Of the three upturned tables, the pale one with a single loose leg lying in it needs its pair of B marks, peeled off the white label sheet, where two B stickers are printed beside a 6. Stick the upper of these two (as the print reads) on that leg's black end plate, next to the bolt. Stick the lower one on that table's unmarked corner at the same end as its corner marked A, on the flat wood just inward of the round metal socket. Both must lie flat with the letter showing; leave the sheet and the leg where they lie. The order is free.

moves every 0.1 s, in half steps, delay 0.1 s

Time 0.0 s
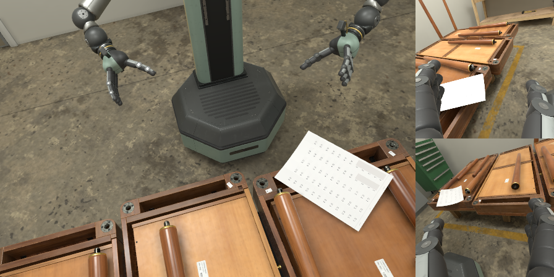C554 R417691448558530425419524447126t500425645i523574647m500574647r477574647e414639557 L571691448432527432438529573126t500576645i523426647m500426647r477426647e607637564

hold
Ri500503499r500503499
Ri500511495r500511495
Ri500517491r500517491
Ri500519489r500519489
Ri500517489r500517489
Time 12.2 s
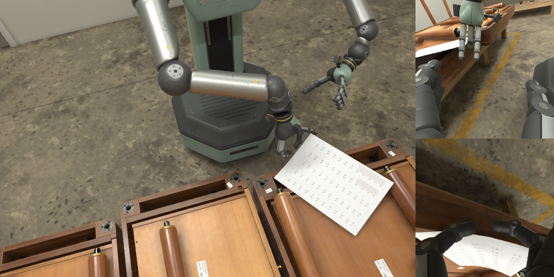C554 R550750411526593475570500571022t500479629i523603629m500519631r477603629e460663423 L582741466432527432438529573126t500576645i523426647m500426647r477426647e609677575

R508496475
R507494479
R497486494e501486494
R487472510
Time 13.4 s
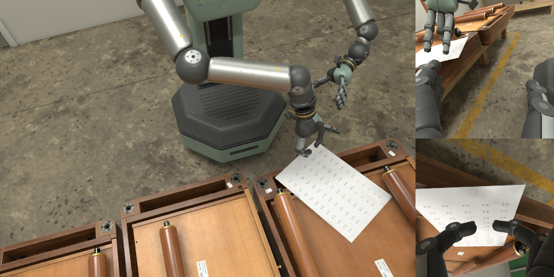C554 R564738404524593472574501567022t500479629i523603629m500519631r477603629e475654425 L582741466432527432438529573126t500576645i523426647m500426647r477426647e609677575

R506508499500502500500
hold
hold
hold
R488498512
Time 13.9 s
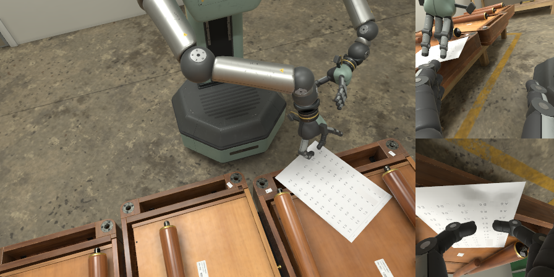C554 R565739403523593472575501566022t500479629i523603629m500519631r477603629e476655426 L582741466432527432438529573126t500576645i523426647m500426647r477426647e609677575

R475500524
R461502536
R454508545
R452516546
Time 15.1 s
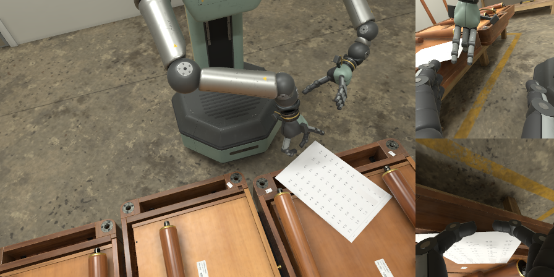C554 R554750413523593473575500566022t500479629i523603629m500519631r477603629e466663425 L582742466432527432438529573126t500576645i523426647m500426647r477426647e609677575

R502496490
R494490503e499490496
R490480514
R501466504
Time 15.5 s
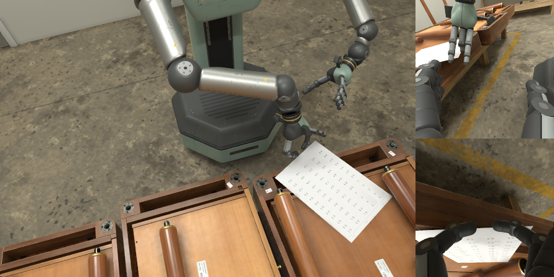C554 R554749412524593473575500566022t500479629i523603629m500519631r477603629e465661424 L582742466432527432438529573126t500576645i523426647m500426647r477426647e609676575

R519460489
R537474474
R546490467498500502500
R542502470
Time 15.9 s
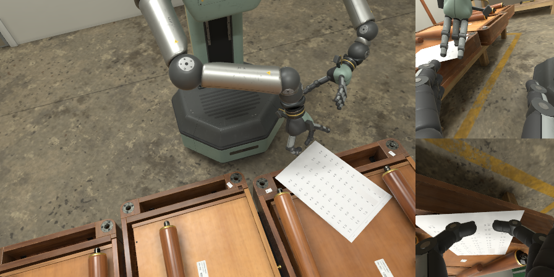C554 R560743409524593473575500566022t500479629i523603629m500519631r477603629e472658425 L582742467432527432438529573126t500576645i523426647m500426647r477426647e609677575

R533508477
R520512485
R511510492
hold
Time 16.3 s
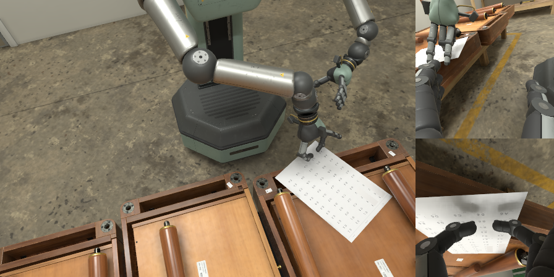C554 R566745404523593472575501566022t500479629i523603629m500519631r477603629e478658428 L582742466432527432438529573126t500576645i523426647m500426647r477426647e609677575

R500500500
hold
hold
R501510504
R501522506
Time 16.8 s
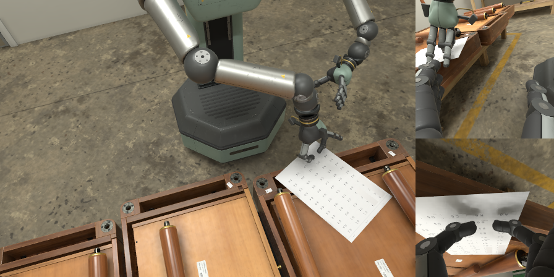C554 R567746404523593472575501566022t500479629i523603629m500519631r477603629e479658428 L582742467432527432438529573126t500576645i523426647m500426647r477426647e609677575

R499524504
R498516502
R498508502
R498506502
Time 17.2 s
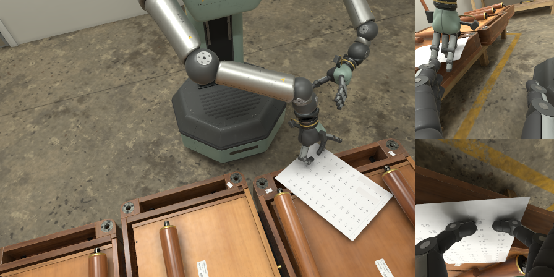C554 R567750404523593472575501566021t500479629i523603629m500518630r477603629e479660429 L582741467432527432438529573126t500576645i523426647m500426647r477426647e609676575

hold
Rm500501501
Rt500501501m500499501
Rt500504501m500496501
hold
Rt500504501m500496501
Rt500499500m500500501
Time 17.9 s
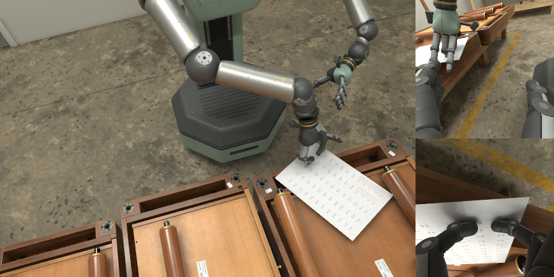C554 R567750404523593472575501566015t500482628i523603629m500515630r477603629e479660430 L582742467432527432438529573126t500576645i523426647m500426647r477426647e609677575

Rt500500499i500497503m500498499r500497503
Rt500501499i500494505r500494505
Rt500502500i500494505m500497499r500494505
Ri500494505r500494505
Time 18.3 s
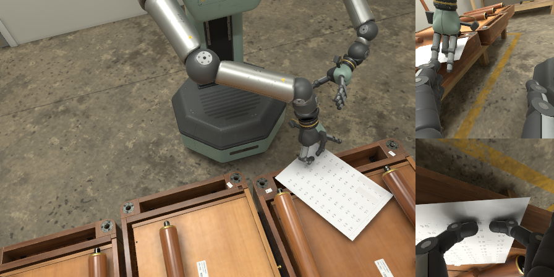C554 R567750404523593472575501566015t500482628i523598633m500514629r477598633e479660430 L582742467432527432438529573126t500576645i523426647m500426647r477426647e609677575

Ri500494505r500494505
Ri500494505r500494505
R498504502498500502500
R498504502491500509500i500499500r500499500
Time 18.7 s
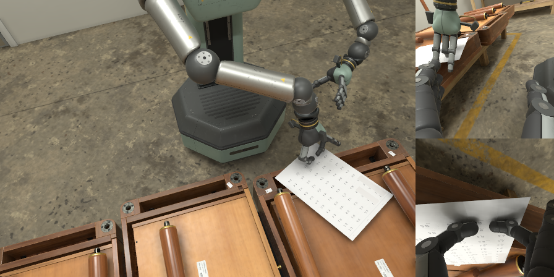C554 R567750404523593471575502566014t500482628i523592638m500514629r477592638e480660430 L582741467432527432438529573126t500576645i523426647m500426647r477426647e609677575

R498502502486500516500i500502498m500498500r500502498
R498502502490500512500i500503497r500503497
R498502500495500505500i500505496m500500501r500505496
Rt500502499i500506495r500506495
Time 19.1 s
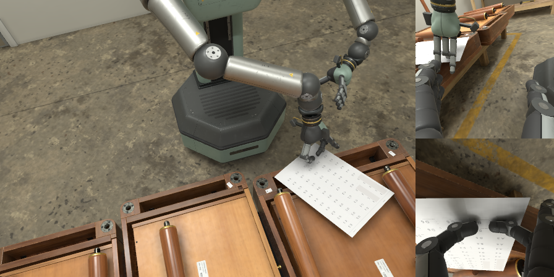C554 R567751405516592465575512565014t500482629i523590639m500514629r477590639e485659433 L582742466432527432438529573126t500576645i523426647m500426647r477426647e609677575

Ri500507495r500507495
hold
Ri500506495m500499500r500506495
R498496500
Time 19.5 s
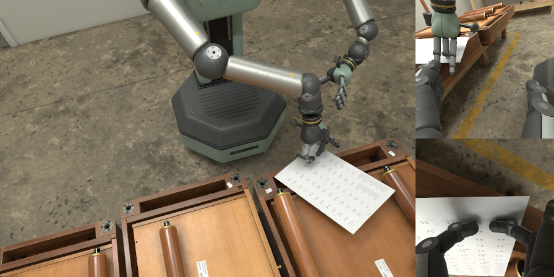C554 R567751405515592465575512565014t500482629i523595635m500514630r477595635e485659433 L582742466432527432438529573126t500576645i523426647m500426647r477426647e609677575

R498490500
R498486500
R496486501
R498482500m500498500
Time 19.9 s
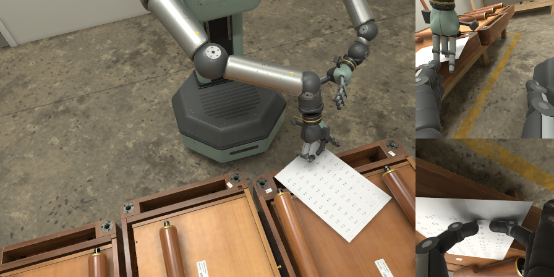C554 R567748405515592465575512565014t500482628i523593637m500514630r477593637e485658432 L582742466432527432438529573126t500576645i523426647m500426647r477426647e609677575

R498480500
R498484500
hold
Rt500502499
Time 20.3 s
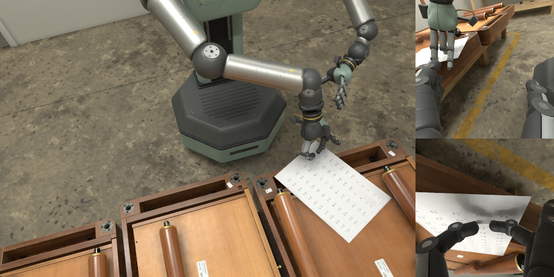C554 R567746404515592465575512565014t500482628i523593637m500514631r477593637e484657431 L582742466432527432438529573126t500576645i523426647m500426647r477426647e609677575

hold
hold
R484482500
R464464499500504500500
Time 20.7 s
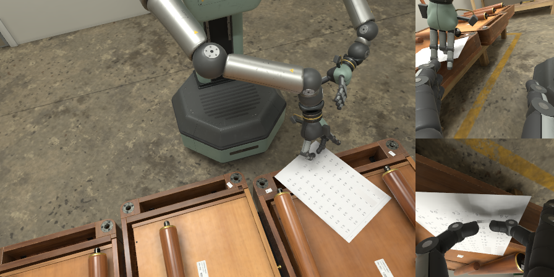C554 R566745405515592465575512565014t500483628i523593637m500514631r477593637e483657430 L582742467432527432438529573126t500576645i523426647m500426647r477426647e609677575

R434456494502508498500e442484460
R413458489504512497500e421486455
R400462482502512498500e410476455
R398470481502510498500e415456458
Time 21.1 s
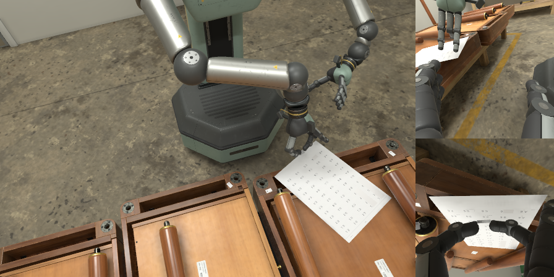C554 R549736402515592465580510560014t500483628i523593637m500514631r477593637e467653421 L582741466432527432438529573126t500576645i523426647m500426647r477426647e609677575

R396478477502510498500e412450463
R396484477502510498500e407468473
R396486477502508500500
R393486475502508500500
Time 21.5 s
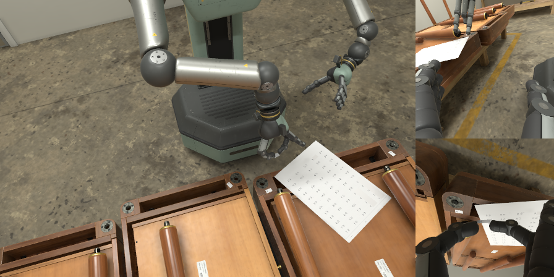C554 R526732397514592464584509554014t500483628i523593637m500514631r477593637e447646415 L582742467432527432438529573126t500576645i523426647m500426647r477426647e609676575

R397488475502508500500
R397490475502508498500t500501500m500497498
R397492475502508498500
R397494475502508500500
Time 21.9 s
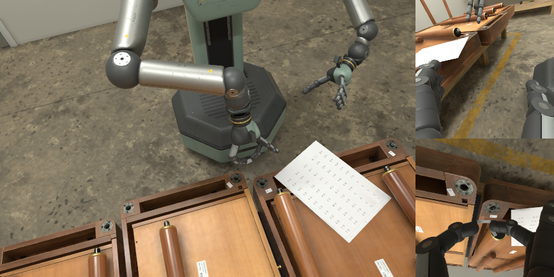C554 R504730391513593465587507549014t500482629i523593637m500514630r477593637e424644416 L582742466432527432438529573126t500576645i523426647m500426647r477426647e609677575

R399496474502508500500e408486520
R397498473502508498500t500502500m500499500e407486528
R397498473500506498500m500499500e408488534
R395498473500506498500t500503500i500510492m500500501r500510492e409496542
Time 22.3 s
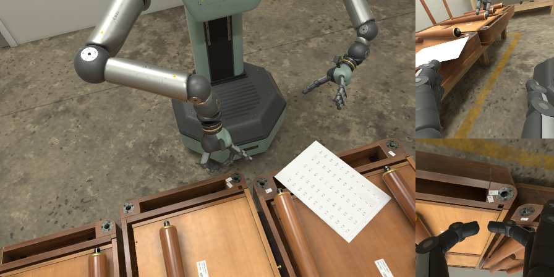C554 R482729385512593464589506544010t500484629i523593637m500512629r477593637e403641421 L582742466432527432438529573126t500576645i523426647m500426647r477426647e609677575

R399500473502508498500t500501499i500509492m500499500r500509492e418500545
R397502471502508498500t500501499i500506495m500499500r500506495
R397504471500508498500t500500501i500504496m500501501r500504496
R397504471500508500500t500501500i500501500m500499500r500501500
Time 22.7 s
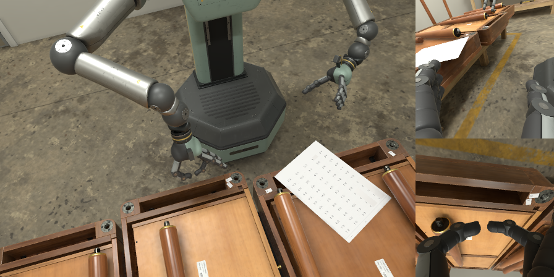C554 R460730378511593464592504539008t500485628i523600631m500511630r477600631e386641432 L582742467432527432438529573126t500576645i523426647m500426647r477426647e609677575

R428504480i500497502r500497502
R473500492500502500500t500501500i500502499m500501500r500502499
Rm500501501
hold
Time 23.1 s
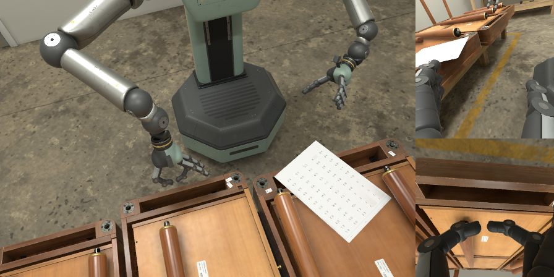C554 R450730376510593465593504537008t500486629i523602630m500511630r477602630e381640436 L582742466432527432438529573126t500576645i523426647m500426647r477426647e609677575

hold
R517500506t500496500m500504500
R540500510500498500500t500494500m500506500
R563504517500496498500m500506500
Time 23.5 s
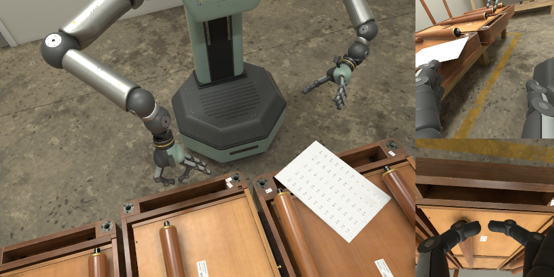C554 R454730377511593465592504538013t500484629i523603629m500514631r477603629e384641434 L582741466432527432438529573126t500576645i523426647m500426647r477426647e609677575

R574508521500496498500
R580512524502496500500
R580514522502496500500
R578518523500496498500e560516469
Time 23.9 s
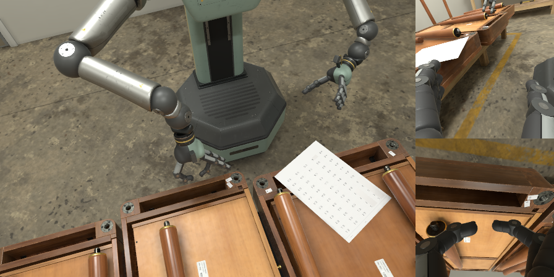C554 R471733381512593466591503541020t500480628i523603629m500518631r477603629e395645427 L582742466432527432438529573126t500576645i523426647m500426647r477426647e609677575

R578522521500496498500e560516471
R576526521500496498500e563522475
R570532520502496498500
R557536518502496498500
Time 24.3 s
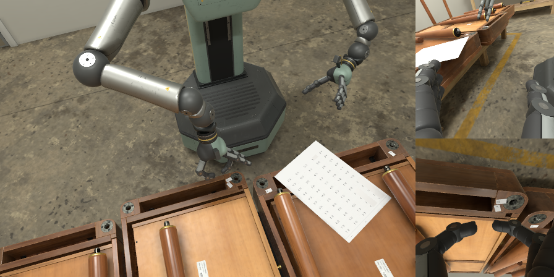C554 R488739386514593467590501543020t500480628i523603629m500518631r477603629e408649421 L582742466432527432438529573126t500576645i523426647m500426647r477426647e609677575

R538536513500496500500
R519530507500496500500
R509522505
hold
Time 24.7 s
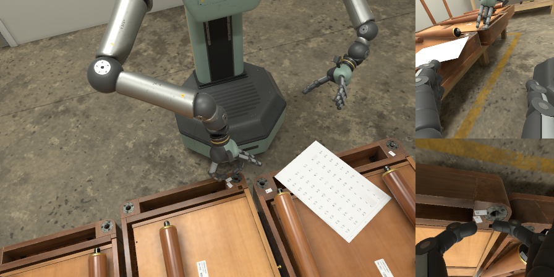C554 R494746388515593468589501545021t500480629i523603629m500518631r477603629e413654421 L582742466432527432438529573126t500576645i523426647m500426647r477426647e609677575

R500500500
hold
hold
R494506501500502498500
R488512502500504498500
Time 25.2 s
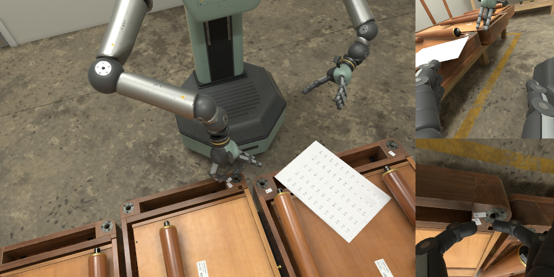C554 R494746387515593468589501545021t500480629i523603629m500518631r477603629e413654421 L582742467432527432438529573126t500576645i523426647m500426647r477426647e609677575

R490516503500504500500
R496512501
R500508500
hold
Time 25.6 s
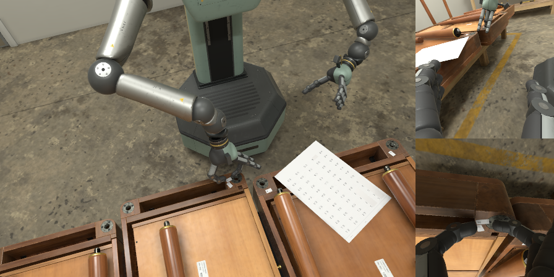C554 R492750387515593467590501543020t500480629i523603629m500518631r477603629e412656422 L582742466432527432438529573126t500576645i523426647m500426647r477426647e609677575

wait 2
R498502498
R496504499
R496504499
Rt500500501
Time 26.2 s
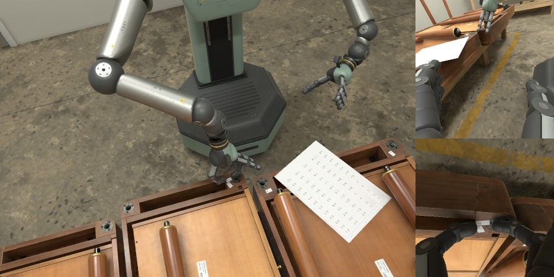C554 R492750387515593467590501543020t500480628i523603629m500518630r477603629e412656422 L582742467432527432438529573126t500576645i523426647m500426647r477426647e609677575

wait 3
Rm500501502
R498502500
R498498500t500499502
R498496498
R499498494t500499501
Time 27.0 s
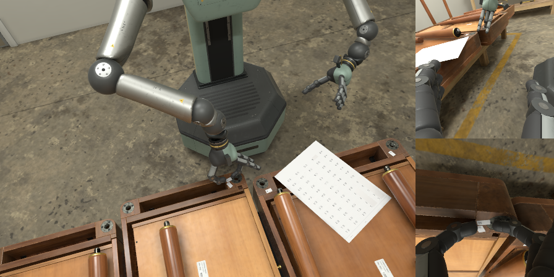C554 R492750387515593467590501543021t500480630i523603629m500518631r477603629e412656422 L582742466432527432438529573126t500576645i523426647m500426647r477426647e609677575

R499500492
R499504496t500500499
hold
hold
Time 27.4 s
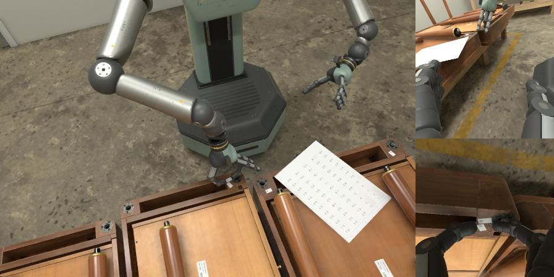C554 R492750386515593467590501543020t500480629i523603629m500518630r477603629e412656422 L582742467432527432438529573126t500576645i523426647m500426647r477426647e609677575

hold
Rt500504500m500497501
Rt500505500m500495500
hold
Rt500500499m500499500
Rt500501499i500497503m500498499r500497503
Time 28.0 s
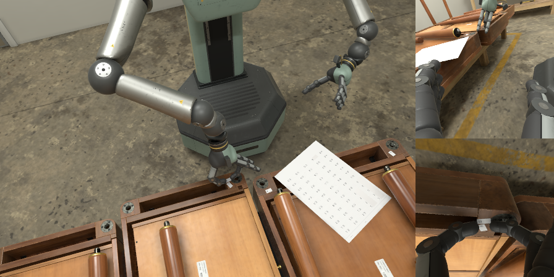C554 R492750386515593467590501543014t500483629i523603629m500514630r477603629e412656422 L582742466432527432438529573126t500576645i523426647m500426647r477426647e609677575

Ri500494505r500494505
Rt500503499i500494505m500497499r500494505
Ri500494505r500494505
Ri500494505r500494505
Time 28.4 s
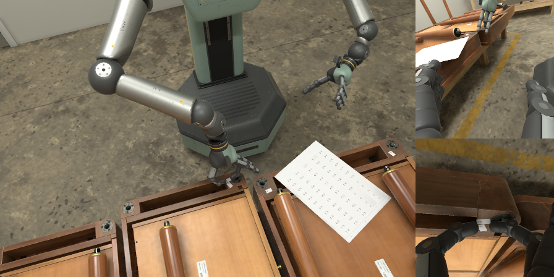C554 R492750386515593467590501543014t500482629i523597634m500514630r477597634e412656422 L582741466432527432438529573126t500576645i523426647m500426647r477426647e609677575

Ri500494504r500494504
Ri500498502r500498502
R500502502499500504500t500502499m500498499
R503502504494500513500i500499500r500499500
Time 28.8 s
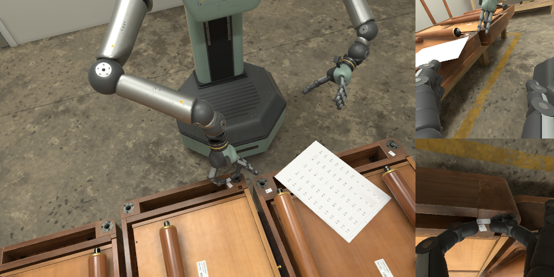C554 R492750386514593467590502543014t500482629i523593637m500514630r477593637e413656421 L582741467432527432438529573126t500576645i523426647m500426647r477426647e609677575

R503500504492500515500i500500499m500499500r500500499
R500500502t500502499
Ri500501500m500500501r500501500
Ri500501500r500501500
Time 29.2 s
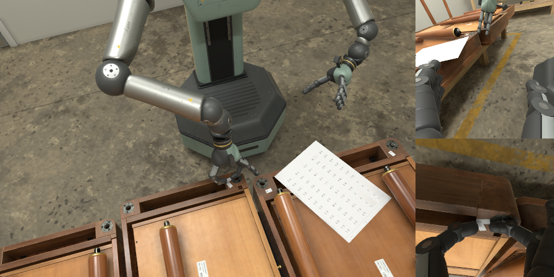C554 R492750386508593464590509543014t500482629i523593637m500514629r477593637e417656420 L582742467432527432438529573126t500576645i523426647m500426647r477426647e609677575

hold
Ri500503497r500503497
R500498500
R500492500
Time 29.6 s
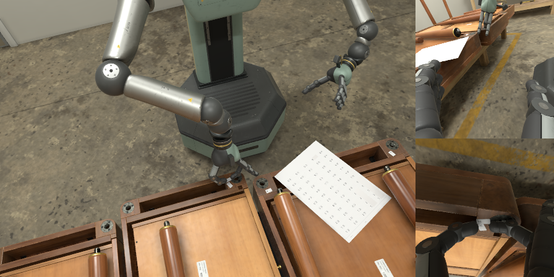C554 R492750386507593464590510543014t500482629i523592638m500514629r477592638e418656420 L582742467432527432438529573126t500576645i523426647m500426647r477426647e609677575

R500488498
R500484498t500502499m500498500
R501480496e503486495
R501482496e503486495
